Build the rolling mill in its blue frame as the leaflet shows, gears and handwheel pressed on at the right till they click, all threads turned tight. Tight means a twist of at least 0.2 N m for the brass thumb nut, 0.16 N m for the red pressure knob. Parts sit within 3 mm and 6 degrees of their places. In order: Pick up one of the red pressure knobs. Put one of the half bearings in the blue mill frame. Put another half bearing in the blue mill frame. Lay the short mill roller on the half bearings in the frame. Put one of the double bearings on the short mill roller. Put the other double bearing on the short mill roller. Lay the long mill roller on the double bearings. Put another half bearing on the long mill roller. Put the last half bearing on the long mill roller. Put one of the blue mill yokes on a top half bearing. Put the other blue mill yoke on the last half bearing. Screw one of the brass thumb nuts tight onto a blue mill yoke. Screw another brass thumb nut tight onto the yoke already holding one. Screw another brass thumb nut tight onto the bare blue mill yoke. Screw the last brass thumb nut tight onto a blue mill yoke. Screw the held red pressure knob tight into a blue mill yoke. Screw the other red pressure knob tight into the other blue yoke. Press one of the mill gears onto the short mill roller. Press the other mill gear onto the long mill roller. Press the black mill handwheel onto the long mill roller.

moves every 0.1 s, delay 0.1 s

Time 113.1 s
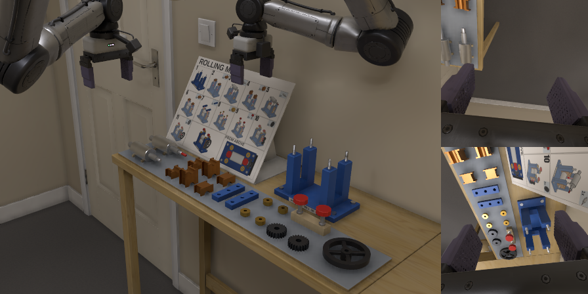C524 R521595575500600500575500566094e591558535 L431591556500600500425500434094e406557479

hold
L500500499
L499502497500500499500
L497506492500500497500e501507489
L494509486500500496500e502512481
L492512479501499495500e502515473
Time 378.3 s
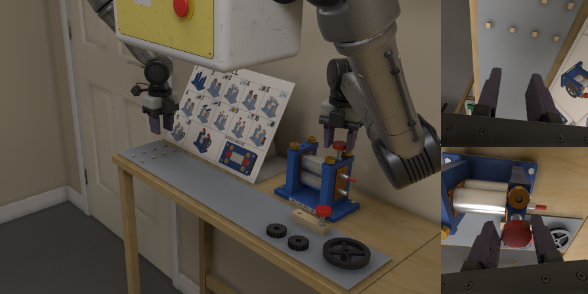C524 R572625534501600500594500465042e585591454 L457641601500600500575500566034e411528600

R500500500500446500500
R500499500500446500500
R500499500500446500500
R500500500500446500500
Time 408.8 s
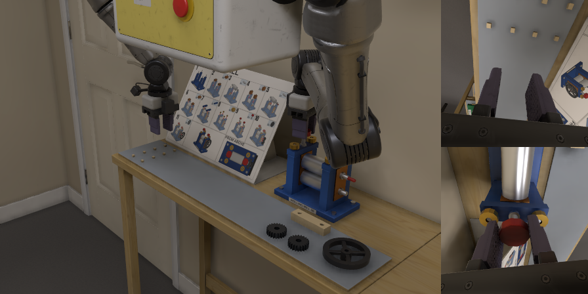C524 R554625555499600500442499418034e561594475 L457641601500600500575500566034e411528600

hold
R501500500500499500510
R502499500500495499508
R502499500500477499500
R502499500500458500500
R502500500500449500500
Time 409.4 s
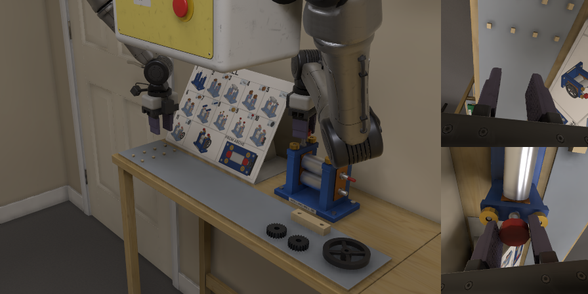C524 R554625555500600500453500412040e563593475 L457641601500600500575500566034e411528600

R500500500500447500500e529487503
R499500500500447500500
R500500500500448501500
R499500500499448501500
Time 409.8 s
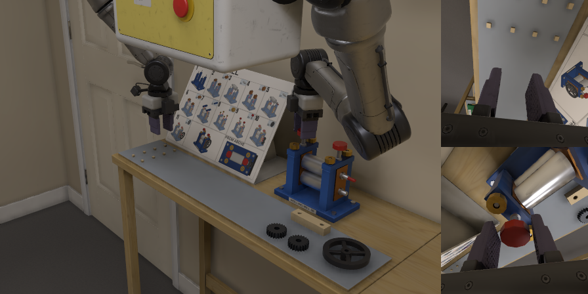C524 R555625555501600500536500407042e577587477 L458641601500600500575500566034e411528600

R500500500500448500500e523483506
R500500500500448500500
R500500500500448500500
R500500500500448500500
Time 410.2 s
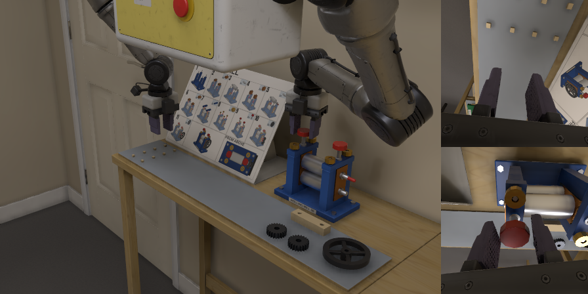C524 R554625555500600500591500458042e586580479 L458641601500600500575500566034e411528600

R500500500500448500500
R500500500499448500500
R500500500499448500500
R500499500500448501500
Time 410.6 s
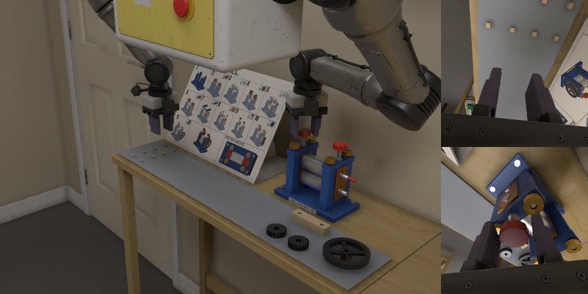C524 R554625555501600500594500533042e592573483 L457641601500600500575500566034e411528600

R500499500500448501500e513481508
R500500500500448500500
R500500500500447500500
R499500500500447500500
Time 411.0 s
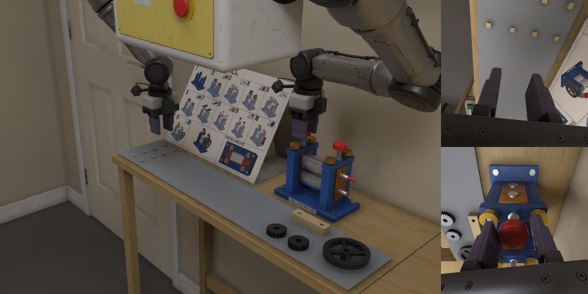C524 R555625555500600500545500589042e596566486 L457641601500600500575500566034e411528600

R500500500500448500500
R500500500500449500500
R500500500500452500485
R500499500500469500500
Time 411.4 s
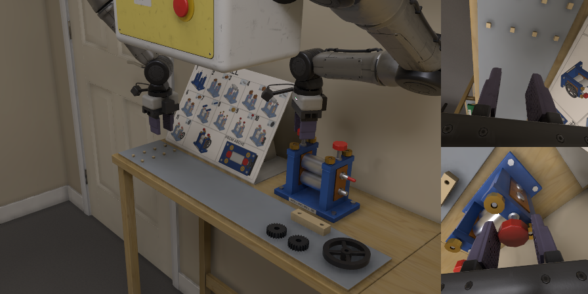C524 R554625555500600500471500596042e599559489 L457641601500600500575500566034e411528600

R500499500500491500500
R500500500500519500500
R500501500500541500500
R499501500500551500500e495513494
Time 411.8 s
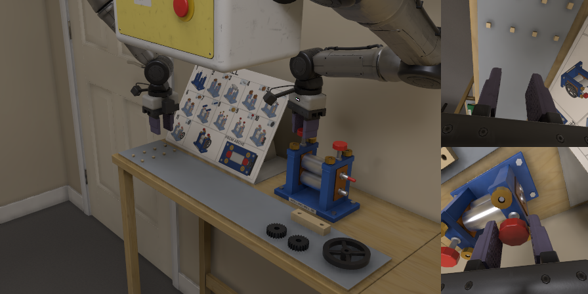C524 R555625555500600500472500596035e598561488 L458641601500600500575500566034e411528600

R500501500500553500500
R499501501500553500493
R499501501500553500500
R500500501500553501500
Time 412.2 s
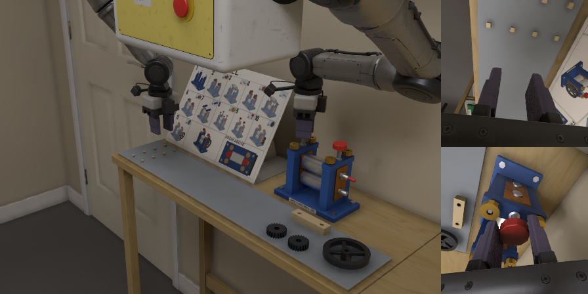C524 R555625554501600500538500593034e596565486 L457641601500600500575500566034e411528600

R500500501501553501500
R500500502501553500500
R500500502500554500500
R500500502500554500500e487515494
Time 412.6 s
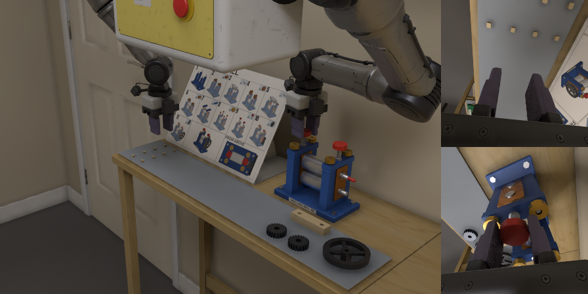C524 R554625554500600500591500541034e592573482 L457641601500600500575500566034e411528600

R501500502501553500500
R501500502501553500500
R501500502501553500500
R501500502501553500500
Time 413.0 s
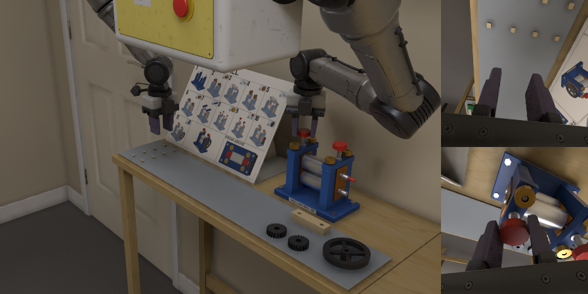C524 R554625554500600499594500465034e586580479 L457641601500600500575500566034e411528600

R502500502500553500500
R502500502500552500500e480514495
R502500502500553499500
R502500502500553499500
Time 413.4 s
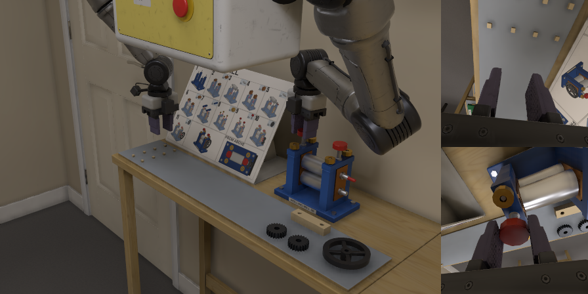C524 R554625554499600499543500410034e577587477 L457641601500600500575500566034e411528600

R502500501500553499500
R503500501500553499500e475511497
R503500501500549500500
R503500500500531500500
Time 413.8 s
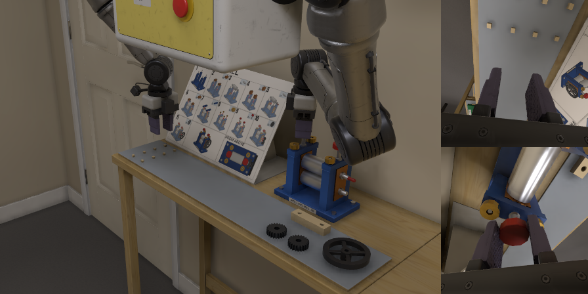C524 R554625555500600500459499409034e564593475 L457641601500600500575500566034e411528600

R502500500500512499500
hold
hold
R501500500500500500500
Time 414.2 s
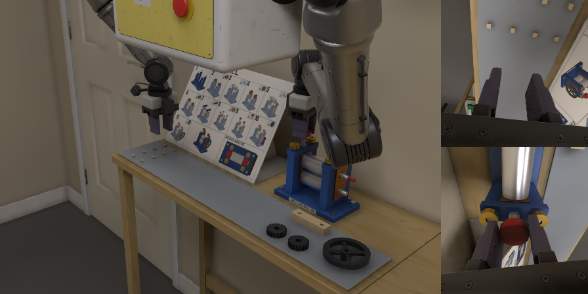C524 R554625555499600500443499418034e562594475 L457641601500600500575500566034e411528600

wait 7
R501500500500500500510
R501500500500500500508
R502500500500496499500
R502500500500479499500
R502500500500460500500
R502500500500450500500
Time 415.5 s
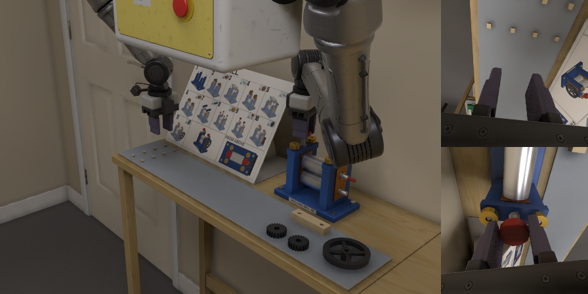C524 R554625555500600500452500412034e563593475 L457641601500600500575500566034e411528600

R502500500500447500500e530487503
R502500501500447499500
R501500501500448500500
R499500500500448500500
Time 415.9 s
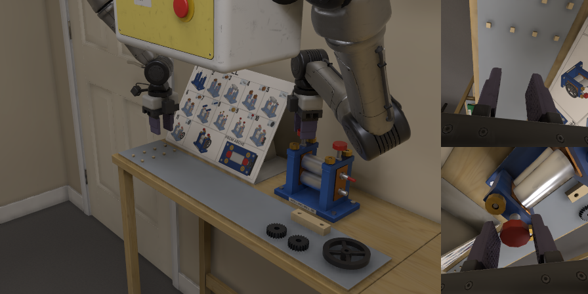C524 R555625555501600500533500406042e577587477 L458641601500600500575500566034e411528600

R500500499500448500500
R500500499500449500500e522483506
R500500500500449501500
R501500500499449501500
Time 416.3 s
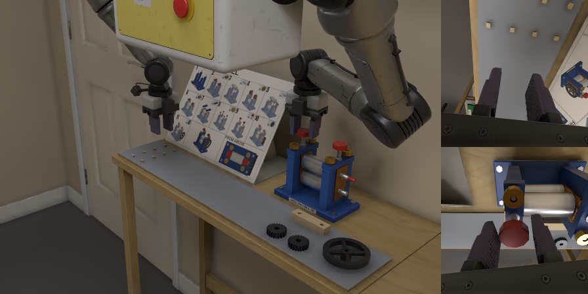C524 R554625555501600500584500446042e584582479 L457641601500600500575500566034e411528600

R500500500499449500500
R499500500500449500500
R500500500500449500500
R500500500500449500500
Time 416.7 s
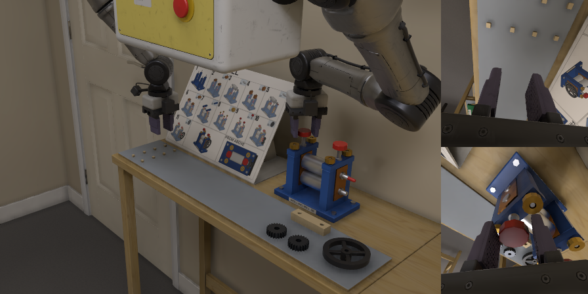C524 R554625555500600500598500518042e590575482 L457641601500600500575500566034e411528600

R500500500500453500485
R500500500500470501500
R500500500500491500500
R500500500500516500500e498502499
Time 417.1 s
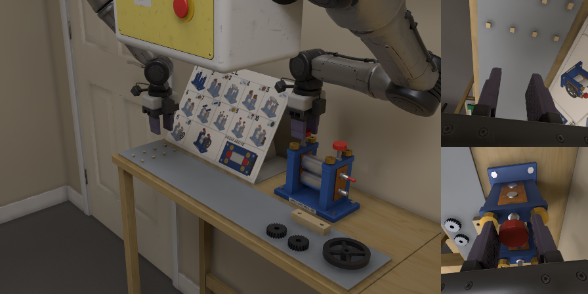C524 R555625555500600500568500573042e594570484 L457641601500600500575500566034e411528600

R500500500500534500500
R501499501500542500500
R501499501500543500500
R501499501500544500493
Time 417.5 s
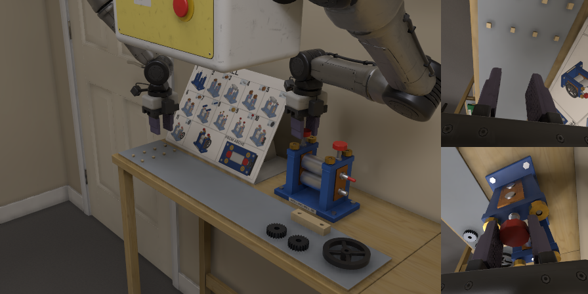C524 R554625554500600500594500534034e591574482 L457641601500600500575500566034e411528600

R501499501500543500500
R501499501500543500500
R501499501501541500500
R501500501501527500500
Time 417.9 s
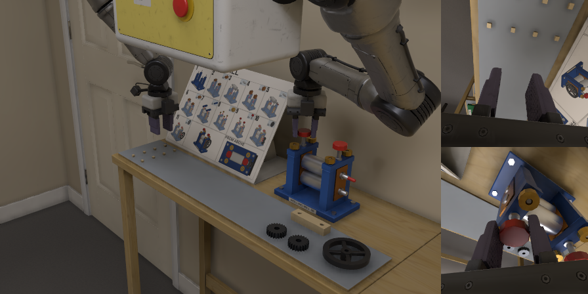C524 R554625555500600500597500474035e586580479 L457641601500600500575500566034e411528600

R501500500500511500500
hold
hold
R501500500500512500500e499501500
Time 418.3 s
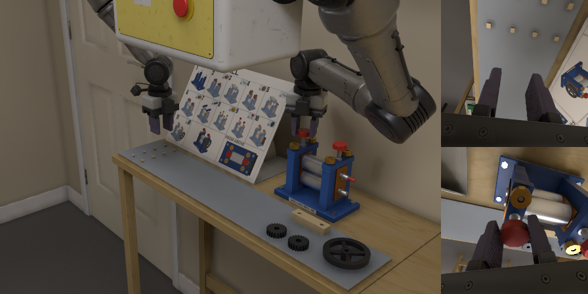C524 R554625555500600500591500459034e585581479 L457641601500600500575500566034e411528600

R501500500500524500500
R501500500500529500500
R500500500500528499510
R500500500500518499509
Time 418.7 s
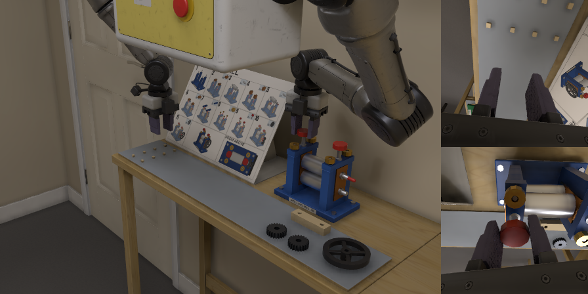C524 R554625555500600500574500433035e581584478 L457641601500600500575500566034e411528600

hold
R500501500500502501500
hold
hold
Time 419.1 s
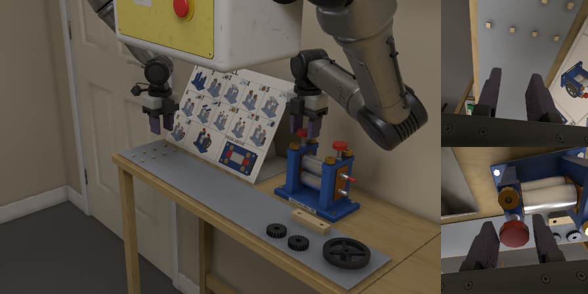C524 R555625555500600500566500425045e581584478 L457641601500600500575500566034e411528600

hold
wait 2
R500488500
R499475499500501500511
R498464496500505499500
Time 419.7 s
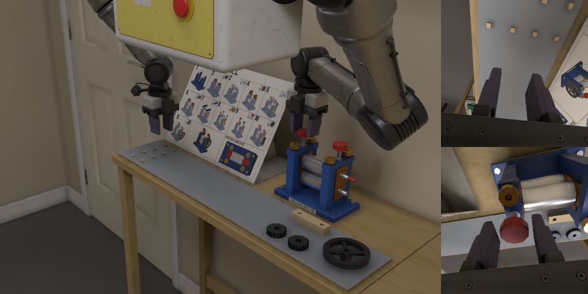C524 R554620555500600500565500424044e581584478 L457641601500600500575500566034e411528600

R496464490500510500500e510493501
R492486480500520500500e515496492
R490512471499529500500e508506480
R486528466499533500500e494520470
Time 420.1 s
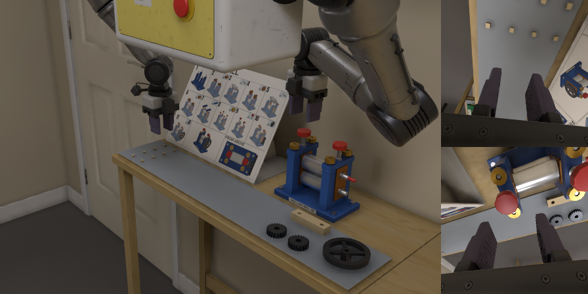C524 R552613549500600500548500412055e585582477 L458641601500600500575500566034e411528600

R485531467500533500500e484526466
R486532468500533500500e480526464
R487531468500533500500
R487531467500533500500
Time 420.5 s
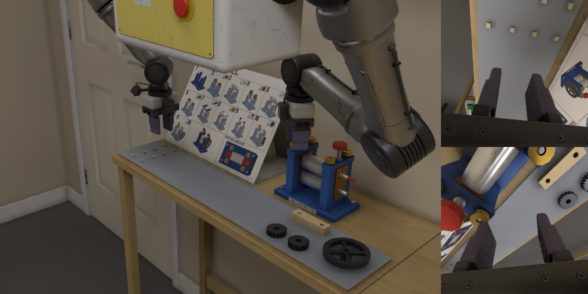C524 R546626535500600500501500400055e580591463 L457641601500600500575500566034e411528600

R486530468500533500500
R486530468500533500500
R487531468500533500500
R487531467500532500500
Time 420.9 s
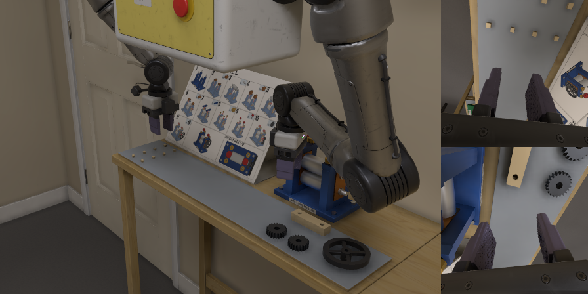C524 R540639521500600500454500411055e569600447 L457641601500600500575500566034e411528600

R486530467500532500500
R486529469500532500500e458508460
R487529471500530500500e446506462
R491526479500522500500e450502472
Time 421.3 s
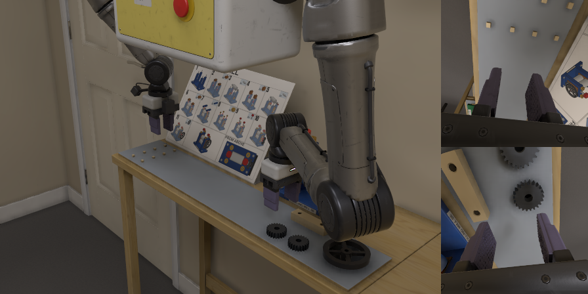C524 R534653506499600500415499447055e547605426 L458641601500600500575500566034e411528600

R495521488500512499500e465500485
R500512497e483500495
R500504499
R500500500500500500500
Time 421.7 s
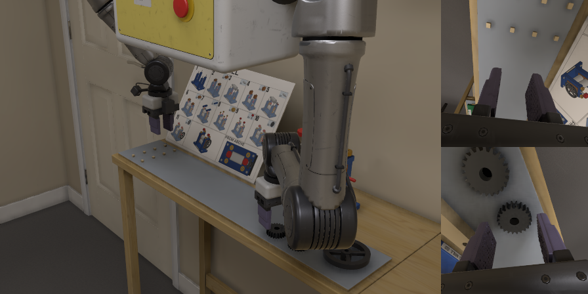C524 R533659503500600500410500456055e538605422 L457641601500600500575500566034e411528600

hold
R500501500
R500507500e492500500
R501513500e485499501
R499516500e484499501
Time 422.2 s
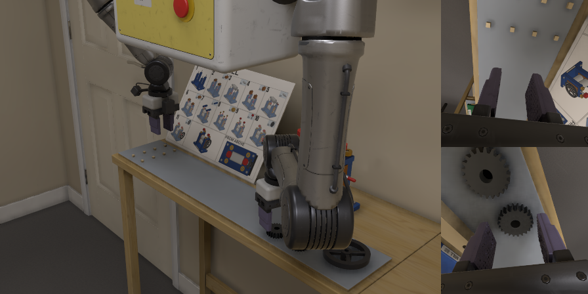C524 R533661503500600500410500456055e537605422 L458641601500600500575500566034e411528600

R500514500e489500501
R500508500e494500501
hold
R500500500
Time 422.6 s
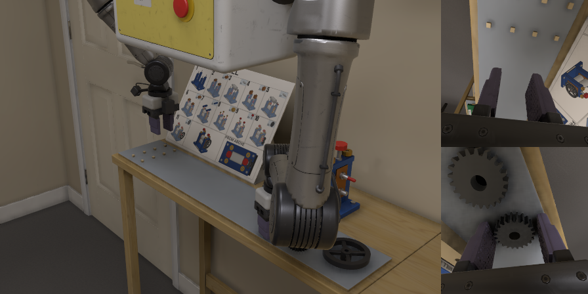C524 R533665503500600500410500456055e532605423 L457641601500600500575500566034e411528600

hold
R500500499500500500460
R500500500500500500460
R500500500500500500460
hold
R500500500500500500460
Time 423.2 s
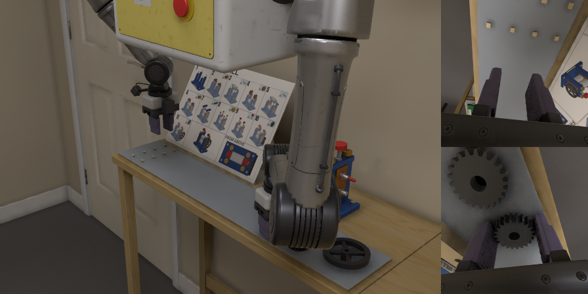C524 R533665503500600500410500456042e532605423 L457641601500600500575500566034e411528600

R500500500500500500490
R500498500500500500490
R500487500500500500490
R502474501501499500500
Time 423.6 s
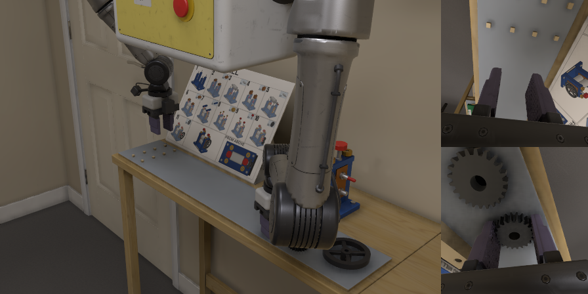C524 R533665503500600500410500456041e532605422 L457641601500600500575500566034e411528600

R507461502504499503500
R514457504509499507500e511499489
R525473508517498513500e522498482
R535494511524497517500e530496478
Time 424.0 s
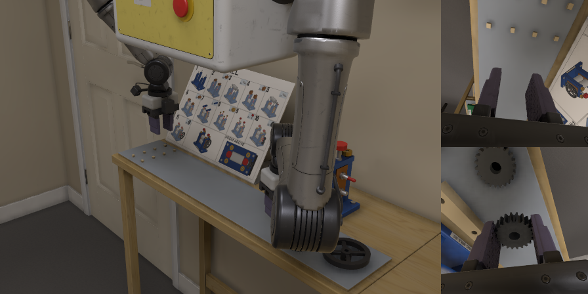C524 R536651504495600506411498455041e533605419 L457641601500600500575500566034e411528600

R541504512528496520500
R542505512529496521500
R542505512528497520500
R542505511528498520500
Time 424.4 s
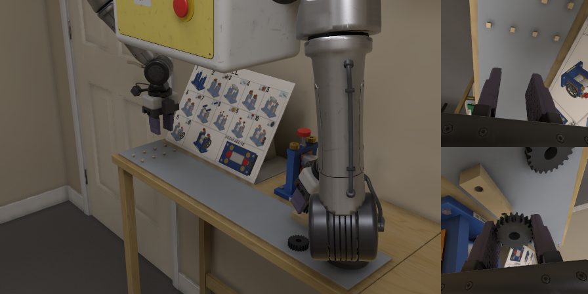C524 R553650509464582544415491447041e550602410 L457641601500600500575500566034e411528600

R543504511528498520500
R544504510528498520500
R544504510528498519500
R541503509527498519500
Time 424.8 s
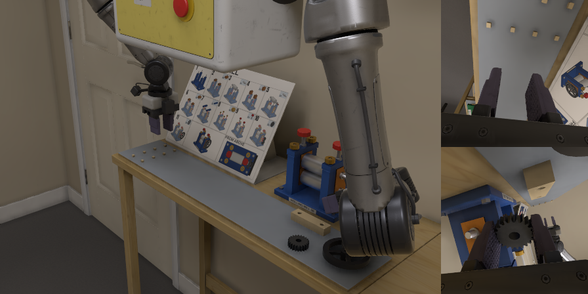C524 R571652513443545569420490440041e561602418 L457641601500600500575500566034e411528600

R532502513524498517500
R521501519520498514500
R508500522515498510500
R495500522508499506500
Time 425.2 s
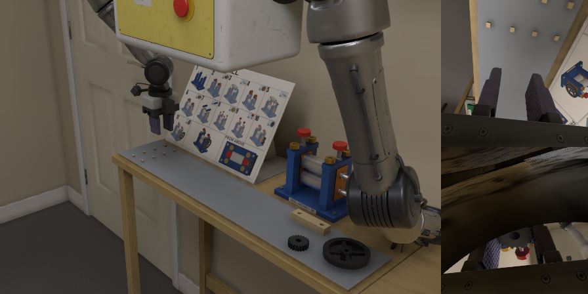C524 R583653518435509575424492436041e567602435 L458641601500600500575500566034e411528600

R489500517
R491501509500500500500
hold
hold
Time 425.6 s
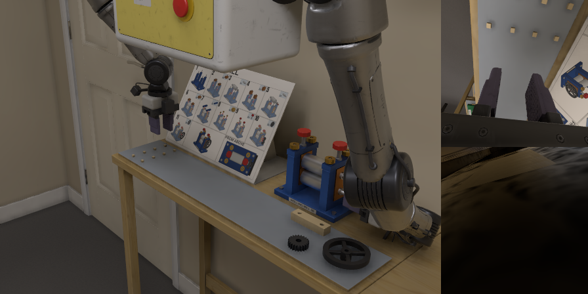C524 R580653525434500575425493434041e567601445 L457641601500600500575500566034e411528600

hold
R499499500
R497499502
R496500503
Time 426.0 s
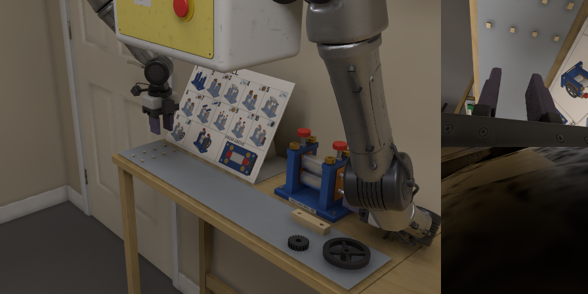C524 R580653525434500575425493434041e567601444 L457641601500600500575500566034e411528600

R495500504
R496500504
R497500504
R497500504
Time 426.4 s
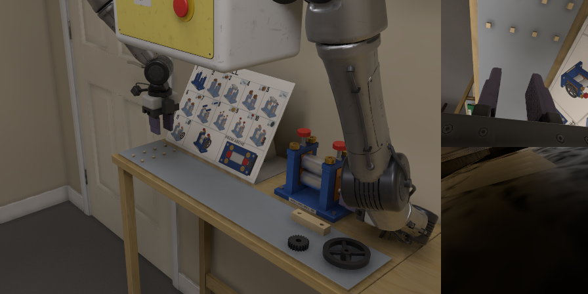C524 R578653527434500575425493434041e566601445 L457641601500600500575500566034e411528600

R497499504
R497500503
R497500503
R497500504
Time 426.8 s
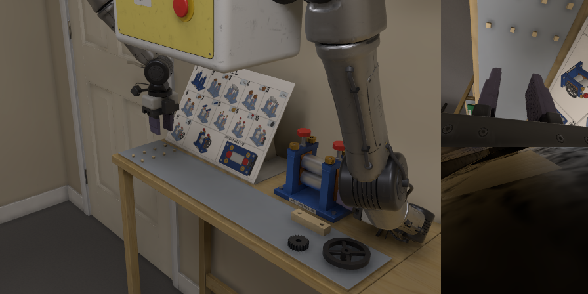C524 R577653528434501575425493434041e566601446 L457641601500600500575500566034e411528600

R497499503
hold
hold
R496500505
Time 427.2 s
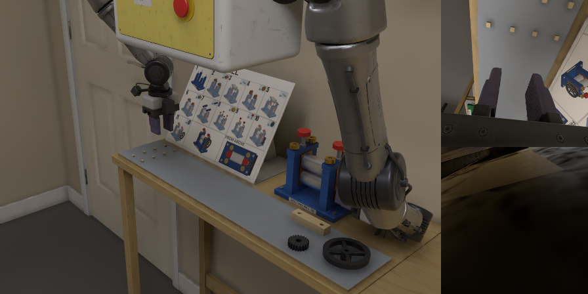C524 R576653529434501575425493434041e565601446 L458641601500600500575500566034e411528600

R493500508
R491500510
R489500513
R489500513
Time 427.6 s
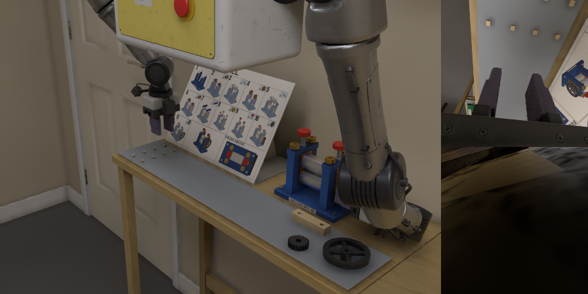C524 R576653529434501575425493435041e565601447 L458642600500600499575500566034e411528600

hold
hold
R493500508
R497500504
